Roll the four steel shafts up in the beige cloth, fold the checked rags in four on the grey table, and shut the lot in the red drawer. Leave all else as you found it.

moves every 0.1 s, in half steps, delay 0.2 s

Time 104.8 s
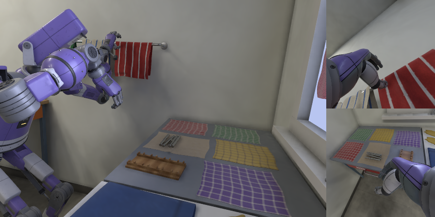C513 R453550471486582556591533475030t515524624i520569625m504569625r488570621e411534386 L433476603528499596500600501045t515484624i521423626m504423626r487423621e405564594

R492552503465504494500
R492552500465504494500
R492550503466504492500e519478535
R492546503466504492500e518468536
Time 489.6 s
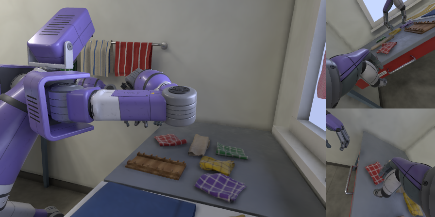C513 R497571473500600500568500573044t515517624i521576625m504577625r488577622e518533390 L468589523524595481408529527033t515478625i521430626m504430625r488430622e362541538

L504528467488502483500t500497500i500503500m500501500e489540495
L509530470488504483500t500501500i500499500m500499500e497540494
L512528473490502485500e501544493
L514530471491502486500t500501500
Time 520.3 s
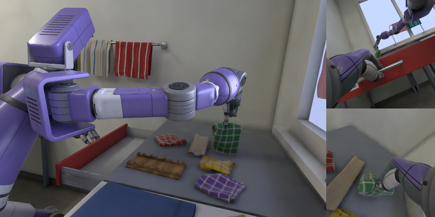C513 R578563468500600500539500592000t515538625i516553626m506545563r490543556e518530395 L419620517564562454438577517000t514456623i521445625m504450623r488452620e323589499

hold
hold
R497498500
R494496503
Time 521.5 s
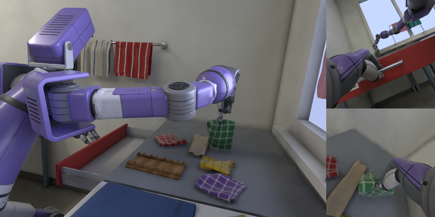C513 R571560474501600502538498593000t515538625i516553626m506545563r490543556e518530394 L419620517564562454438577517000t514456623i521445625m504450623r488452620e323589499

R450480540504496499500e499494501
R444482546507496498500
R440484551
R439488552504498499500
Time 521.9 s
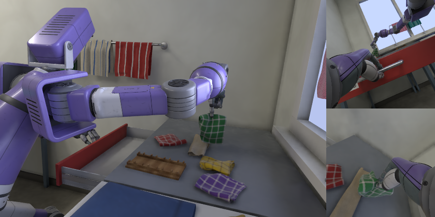C513 R561556482502600505536495593000t515538625i516553626m506545563r490543556e518528394 L419620517564562454438577517000t514456623i521445625m504450623r488452620e323589499

R437492556504498499500
R440496556507498498500 Lt501482492
R439498558507498498500e500490525 Lt501483492
R439500558
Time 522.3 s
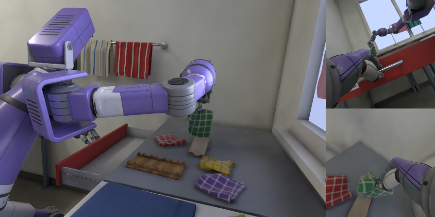C513 R549554493503600508535491593000t515538625i516553626m506545563r490543556e518527398 L419620517564562454438577517000t514456623i521445625m504450623r488452620e323589499

R437500556504498499500
R436502558504496499500
R440500556507498498500
R439500558507498498500 Lt501483493
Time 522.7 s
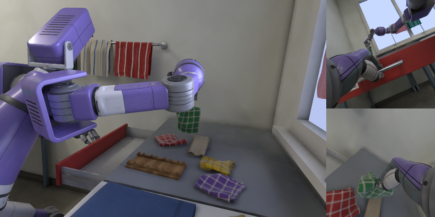C513 R536554505504599512533487593000t515538625i516553626m506545563r490543556e517526405 L419620517564562454438577517000t514456623i521445625m504450623r488452620e323589499

R439502558
R440502556504498499500e490492548
R440500556506498497500e487486548 Lt501482492
R439500558507498498500
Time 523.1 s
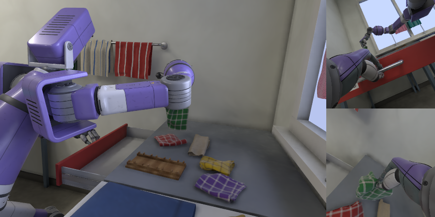C513 R524555517505599515532484593000t515538625i516553626m506545563r490543556e516525414 L419620517564562454438577517000t514456623i521445625m504450623r488452620e323589499

R439504558507498498500
R440510556507498498500
R440512559506498497500
R442514558506498497500
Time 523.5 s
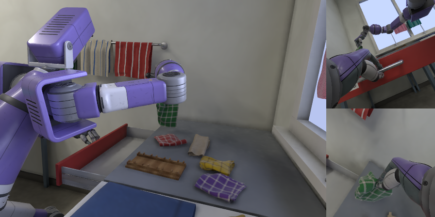C513 R512555529506598519530480593000t515538625i516553626m506545563r490543556e513525425 L419620517564562454438577517000t514456623i521445625m504450623r488452620e323589499

R444516558507498498500e475504551
R443518559507498498500e471502553
R443520559507498498500
R444522558507498498500
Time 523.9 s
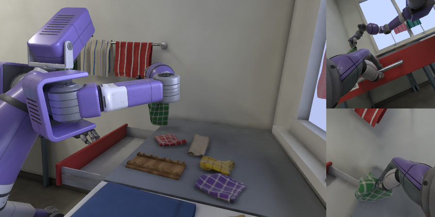C513 R500558542507597524529475593000t515538625i516553626m506545563r490543556e507526436 L419620517564562454438577517000t514456623i521445625m504450623r488452620e323589499

R446522556508498497500
R444522558508498497500
R444524558508498497500e458516552
R446528556507498498500e456512549
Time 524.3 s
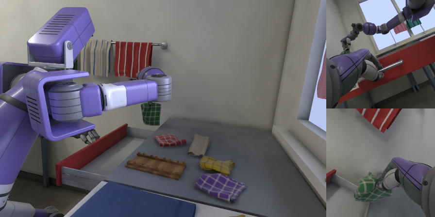C513 R489563554508596528527471592000t515538625i516553626m506545563r490543556e500529448 L419620517564562454438577517000t514456623i521445625m504450623r488452620e324589499

R449532553507498498500
R456534549507500498500
R464538543
R467542537504500499500
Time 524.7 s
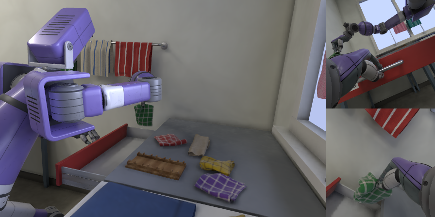C513 R478569566509594532526467591000t515538625i516553626m506545563r490543556e491533457 L419620517564562454438577517000t514456623i521445625m504450623r488452620e323589499

R474540530504500499500
R478538526504500499500
R481532523
R485528519
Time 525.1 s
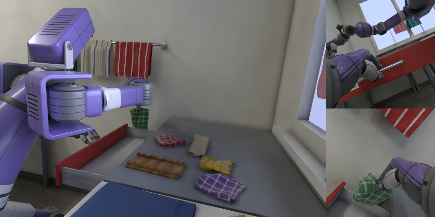C513 R472577574510593535526464590000t515538625i516553626m506545563r490543556e483539463 L419620517564562454438577517000t514456623i521445625m504450623r488452620e323589499

R488522516503500500500
R490518513
R493510507
R494506503501500499500
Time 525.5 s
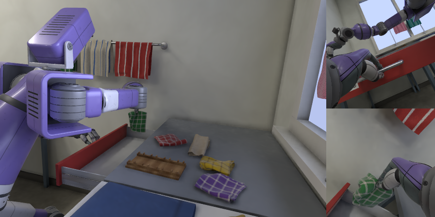C513 R469583577510593536526463589000t515538625i516553626m506545563r490543556e478542466 L419620517564562454438577517000t514456623i521445625m504450623r488452620e323589499

R499504501
hold
hold
hold
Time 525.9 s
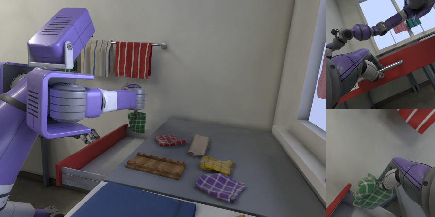C513 R468584578510593536525462589000t515538625i516553626m506545563r490543556e477543466 L419620517564562454438577517000t514456623i521445625m504450623r488452620e323589499

hold
hold
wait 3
Re499488504
Re497474506
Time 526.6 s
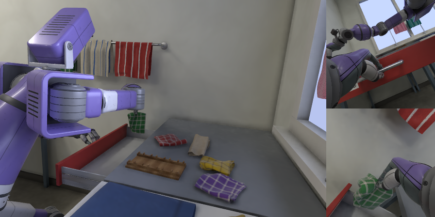C513 R468584578510593536525462589000t515538625i516553626m506545563r490543556e477543466 L419620517564562454438577517000t514456623i521445625m504450623r488452620e323589499

Re494462506
Re492458506
Re489458506
Re486460506
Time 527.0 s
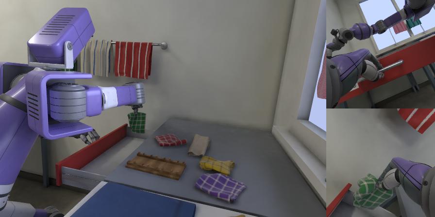C513 R468584578511593536525462589000t515538625i516553626m506545563r490543556e476536467 L419620517564562454438577517000t514456623i521445625m504450623r488452620e324589499

Re483462506
Re480464506
hold
hold
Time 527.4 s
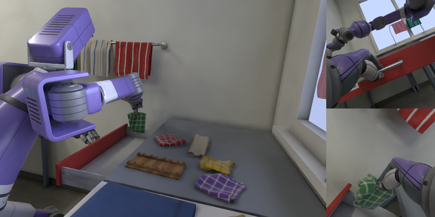C513 R468584578510593537525462589000t515538625i516553626m506545563r490543556e473528468 L419620517564562454438577517000t514456623i521445625m504450623r488452620e323589499

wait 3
R500502500
R500506497
R499512496e508516500
R500518494e511520497
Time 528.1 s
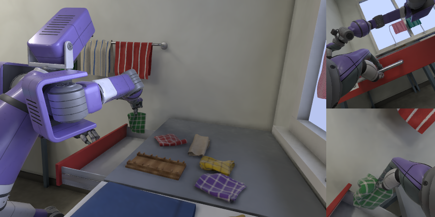C513 R468584578510593536525462589000t515538625i516553626m506545563r490543556e472528468 L419620517564562454438577517000t514456623i521445625m504450623r488452620e323589499

R498524493e513524496
R498528490e517530494
R498534487e518536493
R495536485499500501500e518538493
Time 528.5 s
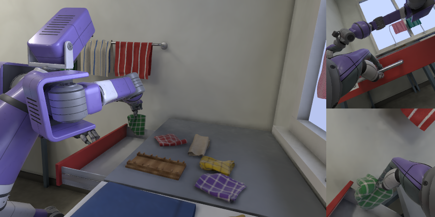C513 R468588577510593536525462589000t515538625i516553626m506545563r490543556e475533467 L419620517564562454438577517000t514456623i521445625m504450623r488452620e323589499

R494536480e521536490
R494534477497500500500e521536487
R494530475497500500500e522536485
R492528473496500501500e522532483
